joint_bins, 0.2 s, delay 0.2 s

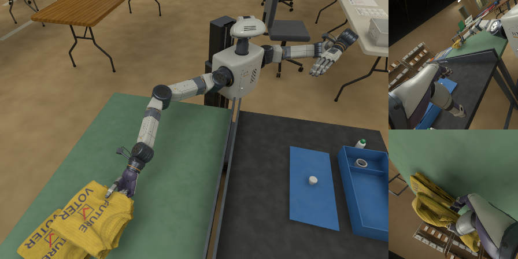R joints 53 103 -70 55 50 -23 -118, 293 -1013 905, 35 -89 27, 11 -25 -96, 31, tips 15 30 124, 24 76 126, 7 76 125, -10 42 59, -22 40 53. L joints 95 50 -55 97 134 -78 -32, 450 121 1048, 0 -39 -92, 3 92 -39, 96, tips 15 12 123, 21 -105 124, 4 -106 125, -13 -107 122, -27 -101 104. Torso joints 455. Camera 872 -1085 1769, -53 46 -71, 66 75 0

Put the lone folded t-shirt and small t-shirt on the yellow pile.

127 125 126 118 128 131 130 41 128 128 128 128 128 128 128 128 128 128 128 128 128 128 128 128 128 128 128 128 128 128 255 128 128 128 128 128 128 128 128 128 128 128 128 128 128 128 128
